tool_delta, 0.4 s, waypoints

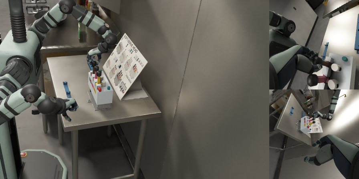R -187 837 1012, 33 93 19, 23 -28 93, 28, tips 13 11 104, 13 67 106, 5 37 62, -8 34 55. L -148 868 1534, 0 100 1, 98 0 -21, 22, tips 13 -22 104, 20 -57 106, 5 -56 105, -9 -36 47. Base. Camera 1954, 6 56 83, 99 -10 0

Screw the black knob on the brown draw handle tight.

R500502500500500500501t500500500i500499500m500500499r500500500 L501500500500500500485t500489497i499506498m500506498r500500500 B500500500
